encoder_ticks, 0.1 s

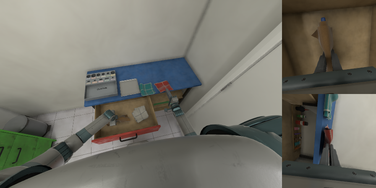R joints -11 13 2 81 -6 12 109, 587 -365 820, 99 0 -14, 14 0 99, 4. L joints 17 23 -60 79 20 -63 -38, 467 168 630, 17 0 -98, 98 1 17, 17. Torso joints 897. Base. Head -12 58. Camera 121 -15 1607, 52 -11 -85, -21 -98 0
1923,2195,2069,2973,1977,2183,3290,4,2244,2315,1368,2941,2274,1329,1616,17,897,0,0,2048,1911,2709

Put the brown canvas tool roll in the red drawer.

1923,2196,2069,2974,1977,2182,3291,2,2250,2312,1367,2936,2337,1290,1589,8,897,0,0,2048,1911,2709
